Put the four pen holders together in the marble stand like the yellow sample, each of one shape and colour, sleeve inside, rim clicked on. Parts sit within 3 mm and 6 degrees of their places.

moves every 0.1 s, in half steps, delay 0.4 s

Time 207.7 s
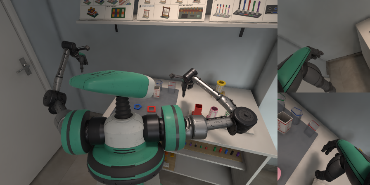C536 R567659467499600500528500596058t515510624i524584625m506584625r490540566l478539559e605630373 L393623505500600500501500400096t515512623i521394624m504394625r487393622l472396602e375629419

R412502573503496500500
R416506571e438480581
R422510566500496500500e437484572
R443512548
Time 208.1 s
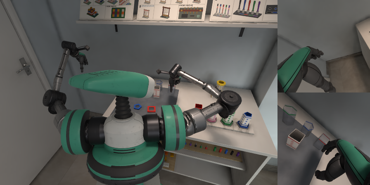C536 R549660483500600499526501597058t515510624i524584625m506584625r490540566l478539559e598624395 L393623505500600500501500400096t515512623i521394624m504394625r487393622l472396602e375629419

R464516529
R487510512
R498504504
hold
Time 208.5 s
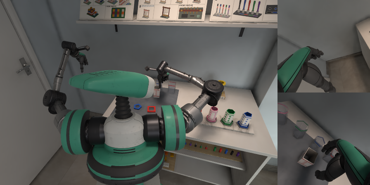C536 R532662498500600499523501597058t515510624i524584625m506584625r490540566l478539559e586621413 L393623505500600500501500400096t515512623i521394624m504394625r487393622l472396602e375629419

hold
R499514496
R498530494
R499540496
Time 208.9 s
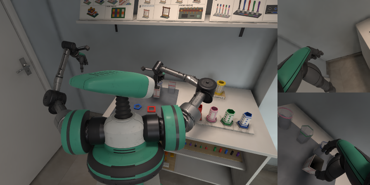C536 R527664502500600499523501597058t515510624i524584625m506584625r490540566l478539559e581621418 L393623505500600500501500400096t515512623i521394624m504394625r487393622l472396602e375629419

R502542499
R502540499
R499534498
R499520498
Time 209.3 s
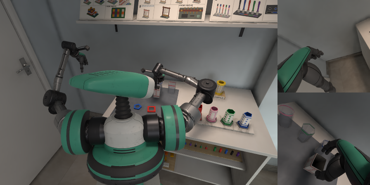C536 R527668502500600500523500597058t515510624i524584625m506584625r490540566l478539559e582622418 L393623505500600500501500400096t515512623i521394624m504394625r487393622l472396602e375629419

hold
hold
Rt500503500i500497500m500497500
Rt500506500i500495500m500495500
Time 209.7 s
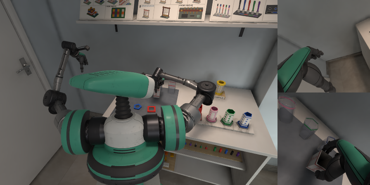C536 R527676502500600500523500597058t515510624i524584625m506584625r490540566l478539559e582626418 L393623505500600500501500400096t515512623i521394624m504394625r487393622l472396602e375629419

Ri500495500
Rt500505500i500495500m500495500
Rt500504500i500495500m500495500
Rt500504500i500495500m500495500
Rt500499500i500496500m500495500
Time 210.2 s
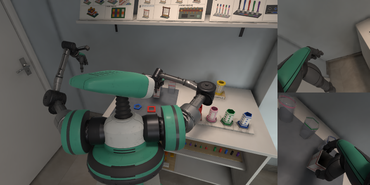C536 R527676502500600500523500597051t515514624i524580625m506580625r490540566l478539559e582626418 L393623505500600500501500400096t515512623i521394624m504394625r487393622l472396602e375629419

Rt500504500i500499500m500498500
Rt501513498i500496499m500496498r500500498l501500498
Rt501522496i499493499m500493498r500500497
Rt501522495i499491498m500491497l501500497
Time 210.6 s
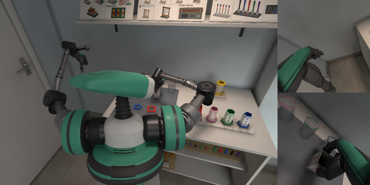C536 R527676502500600500523500597044t515517624i524575625m506576625r490540566l478539559e582626418 L393623505500600500501500400096t515512623i521394624m504394625r487393622l472396602e375629419

Rt501522495i499488498m500489497r500500497
R502496499m500488497r500500497l501500498
R502488499l500500498
R505478496r500500497l500500498
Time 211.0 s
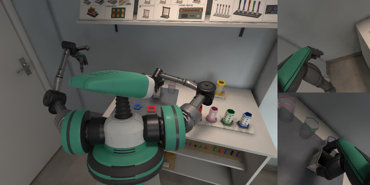C536 R527676502500600500523500597041t515519624i524575625m506575625r490540564l479539558e582626418 L393623505500600500501500400096t515512623i521394624m504394625r487393622l472396602e375629419

R514468485
R525464474t502521495r500501497l500501498e524486475
R537464462e534486462
R544468455500502500500e541490452
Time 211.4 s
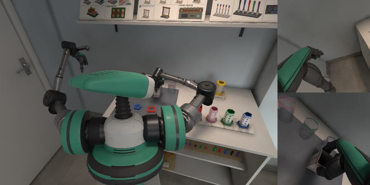C536 R527675502500600500523500597040t515519624i524574625m506575625r490540561l479540555e582626418 L393623505500600500501500400096t515512623i521394624m504394625r487393622l472396602e375629419

R548472451r500501498l500501498
R550476450
R552476449
R550476447500502500500r499502499l500501499
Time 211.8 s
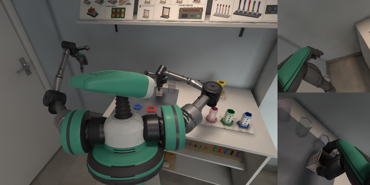C536 R533668495500600500523500597040t515519624i524574625m506574625r490541558l479540553e587624413 L393623505500600500501500400096t515512623i521394624m504394625r487393622l472396602e375629419

R550478447
R549478448499504498500
R550478450
R550478450
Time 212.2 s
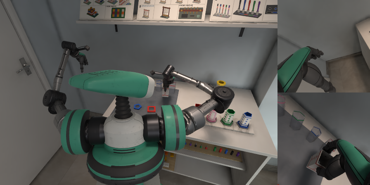C536 R543663485500600500524500597040t515519624i524574625m506574625r490541556l478541551e595624401 L393623505500600500501500400096t515512623i521394624m504394625r487393622l472396602e375629419

R552478449498502501500
R550478447498504501500
R550478447
R550478450499502498500
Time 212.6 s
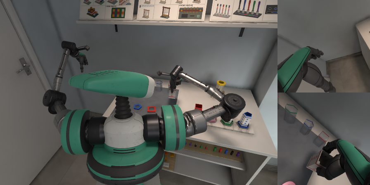C536 R553658473500600500526500597040t515519624i524574625m506574625r490543556l478542551e602626388 L393623505500600500501500400096t515512623i521394624m504394625r487393622l472396602e375629419

R550478450500502500500
R552478449500504500500e504522439
R550478447e502526443
R549478448499502498500e499526446
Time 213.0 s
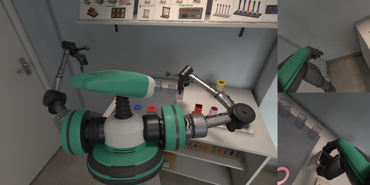C536 R564654462500600500528500596040t515519624i524574625m506574625r490543556l478542551e605629374 L393623505500600500501500400096t515512623i521394624m504394625r487393622l472396602e375629419

R550478450499504498500e494524449
R552480449e493524450
R548484451
R542488456500502500500
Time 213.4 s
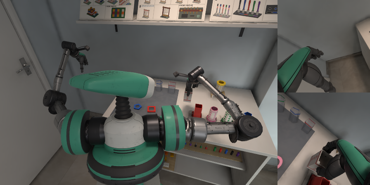C536 R574650451500600500530500596040t515519624i524574625m506574625r490543556l478542551e606633361 L393623505500600500501500400096t515512623i521394624m504394625r487393622l472396602e375629419

R532498469
R518506481
R508506491
hold
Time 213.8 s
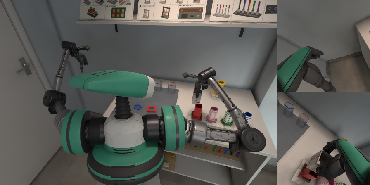C536 R584646441500600500531500595040t515519624i524574625m506574625r490543556l478542551e604639350 L393623505500600500501500400096t515512623i521394624m504394625r487393622l472396602e375629419

hold
hold
R499506498
R496514495
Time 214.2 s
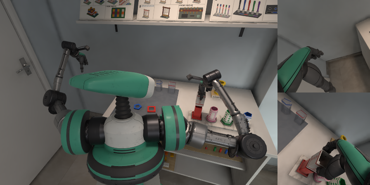C536 R587647437500600500532500595040t515519624i524574625m506574625r490543556l478542551e602641344 L393623505500600500501500400096t515512623i521394624m504394625r487393622l472396602e375629419

R498516497
R499516498
R500516500
R500516500
R500516500
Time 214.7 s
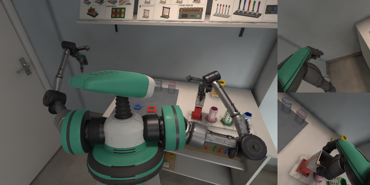C536 R587649436500600500532500595040t515519624i524574625m506574625r490543556l478542551e602642343 L393623505500600500501500400096t515512623i521394624m504394625r487393622l472396602e375629419

R499516498
Re497508500
hold
hold
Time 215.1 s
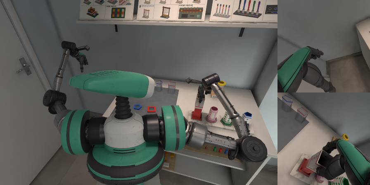C536 R587652437500600500532500595040t515519624i524574625m506574625r490543556l478542551e601642341 L393623505500600500501500400096t515512623i521394624m504394625r487393622l472396602e375629419

hold
R500516500
R500536500
R502554499
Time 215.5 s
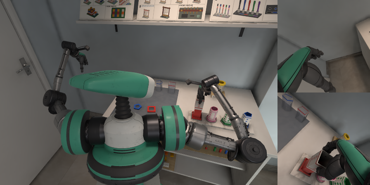C536 R587654436500600500532500595040t515519624i524574625m506574625r490543556l478542551e601643340 L393623505500600500501500400096t515512623i521394624m504394625r487393622l472396602e375629419

R502560499t503521495m499489497
R499558498e486508478
R499550498e491506484
R499536498500500500500e493502490
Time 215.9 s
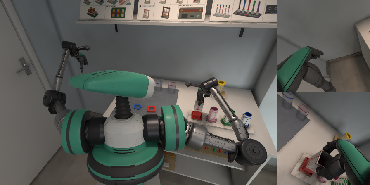C536 R587659437500600500532500595040t515519624i524574625m506574625r490543556l478542551e600644339 L393623505500600500501500400096t515512623i521394624m504394625r487393622l472396602e375629419

R500524497t501516497i499491499m500492498e495504496
R500508500t500506499i500497499m500497499
Rt500499500i500501500m500501500
Rt500499500i500501500m500501500
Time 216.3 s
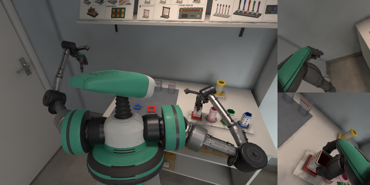C536 R587670436500600500532500595040t517519624i524575625m506574625r490543556l478542551e598645334 L393623505500600500501500400096t515512623i521394624m504394625r487393622l472396602e375629419

R500500500t500499500i500502500m500502500
Rt500498500i500502500m500502500
Rt500495500i500506500m500506500r500499501l500499501
Rt499494500i500506500m500506500r500499502l501497503
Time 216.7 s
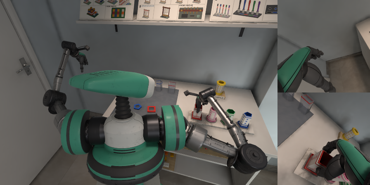C536 R587672436500600500532500595043t516517624i524576625m506575625r490543556l478542551e597645333 L393623505500600500501500400096t515512623i521394624m504394625r487393622l472396602e375629419

Rt499496500i500504500m500504500r500498506l500499504
Rr500499504l501498504
R500496500r500497504l501499505
R500476500r500498504l500500503
R500456500l500501503
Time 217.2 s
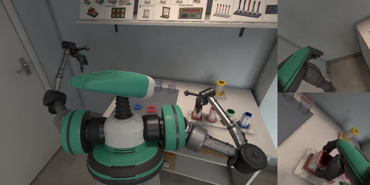C536 R587673436500600500532500595053t516513624i524581625m506581625r490542557l478541552e597645333 L393623505500600500501500400096t515512623i521394624m504394625r487393622l472396602e375629419

R498442504l500500502
R492442513r500501501
R480456540500502500500r500501501
R467472570t500499500i500501500m500501500r500501501
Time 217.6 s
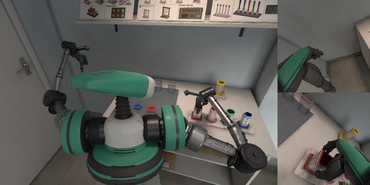C536 R587672436500600500532500595056t515511624i524582625m506582625r490540562l479539557e598645333 L393623505500600500501500400096t515512623i521394624m504394625r487393622l472396602e375629419

R456488591500502500500r500501501
R449498601500502500500
R447502605500504500500r500500501
R449502606500506500500
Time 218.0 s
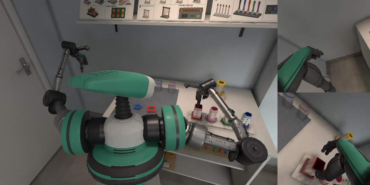C536 R585660440500600500532500595056t515511624i524582625m506582625r490540565l478539559e601642341 L393623505500600500501500400096t515512623i521394624m504394625r487393622l472396602e375629419

R449504606502506499500
R448506604503506500500e475468614
R448504604503506500500e465466606
R449502606503506500500e455468604
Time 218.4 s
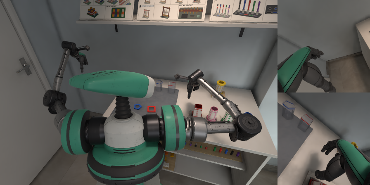C536 R576658461500600499534501594058t515510624i524583625m506583625r490540566l478539559e606632365 L393623505500600500501500400096t515512623i521394624m504394625r487393622l472396602e375629419

R449504606e447478600
R449506606502504499500e439484596
R451506602502506499500e433486588
R455510594503508500500e430492580
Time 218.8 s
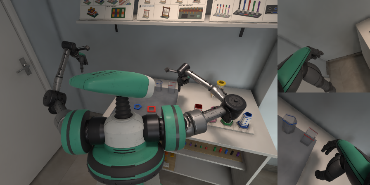C536 R565659483500600499538501592058t515510624i524583625m506583625r490540566l478539559e601625389 L393623505500600500501500400096t515512623i521394624m504394625r487393622l472396602e375629419

R467514570e446498555
R481520544e465502534
R494512519
R499504506
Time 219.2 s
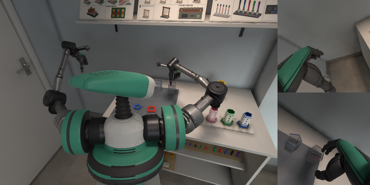C536 R555660505500600499541501591058t515510624i524583625m506583625r490540566l478539559e588621410 L393623505500600500501500400096t515512623i521394624m504394625r487393622l472396602e375629419

hold
R502500499
hold
hold
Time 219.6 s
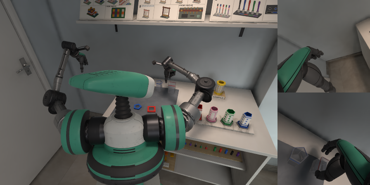C536 R550663516500600500543501590058t515510624i524583625m506583625r490540566l478539559e580621419 L393623505500600500501500400096t515512623i521394624m504394625r487393622l472396602e375629419

hold
hold
R502498499
hold
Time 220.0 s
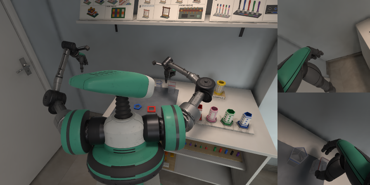C536 R550663516500600500543500590058t515510624i524583625m506583625r490540566l478539559e580621419 L393623505500600500501500400096t515512623i521394624m504394625r487393622l472396602e375629419

hold
R500500500
B502504500
B506516500
B512530500
B515538500
B514537500
B510525500
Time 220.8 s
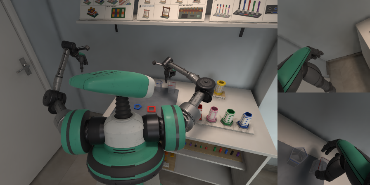C536 R550663516499600500543500590058t515510624i524583625m506583625r490540566l478539559e580621419 L393623505500600500501500400096t515512623i521394624m504394625r487393622l472396602e374629419

hold
hold
hold
hold
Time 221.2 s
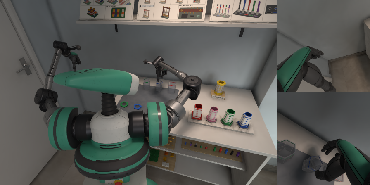C536 R533664523500600500543500590058t515510624i524583625m506583625r490540566l478539559e566621424 L376624512500600500501500400096t515512623i521394624m504394625r487393622l472396602e360629424

hold
hold
hold
hold
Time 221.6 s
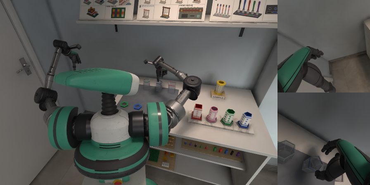C536 R535663522499600500544500590058t515510624i524583625m506583625r490540566l478539559e564621425 L378622511500600500501500400096t515512623i521394624m504394625r487393622l472396602e358629425

hold
hold
R499514498500498500500
R498530497
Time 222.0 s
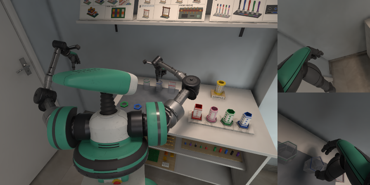C536 R534663522500600500543500590058t515510624i524583625m506583625r490540566l478539559e564621425 L377623512500600500501500400096t515512623i521394624m504394625r487393622l472396602e358629425

R499540496500498500500
R499540498
R500538500
R500532500
